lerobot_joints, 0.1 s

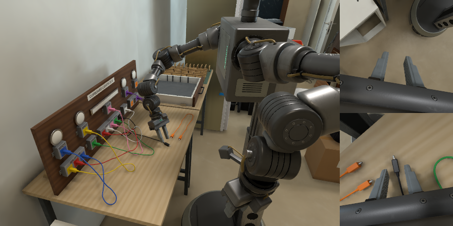R joints 68 11 -107 83 -58 5 17, 391 -28 859, -34 26 -91, 60 80 0, 32. L joints 67 124 -83 122 -66 17 29, 160 588 1102, 13 -22 -97, -88 -48 0, 32. Torso joints 886. Base. Camera 298 962 1572, 6 -87 -49, -100 -6 0
{"right_j1.pos": 67.7, "right_j2.pos": 10.7, "right_j3.pos": -107.1, "right_j4.pos": 82.9, "right_j5.pos": -58.2, "right_j6.pos": 4.7, "right_j7.pos": 17.4, "right_grip.pos": 29, "left_j1.pos": 67.3, "left_j2.pos": 123.6, "left_j3.pos": -83.2, "left_j4.pos": 122.0, "left_j5.pos": -65.5, "left_j6.pos": 16.9, "left_j7.pos": 29.5, "left_grip.pos": 29, "t1.pos": 885.9, "forward.pos": 0.0, "left.pos": 0.0, "turn_left.pos": 0.0}

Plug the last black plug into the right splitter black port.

{"right_j1.pos": 65.8, "right_j2.pos": 9.9, "right_j3.pos": -107.8, "right_j4.pos": 81.1, "right_j5.pos": -56.9, "right_j6.pos": 3.7, "right_j7.pos": 16.3, "right_grip.pos": 29, "left_j1.pos": 67.3, "left_j2.pos": 123.6, "left_j3.pos": -83.2, "left_j4.pos": 122.0, "left_j5.pos": -65.5, "left_j6.pos": 16.8, "left_j7.pos": 29.5, "left_grip.pos": 29, "t1.pos": 886.0, "forward.pos": 0.2, "left.pos": 0.0, "turn_left.pos": 0.0}
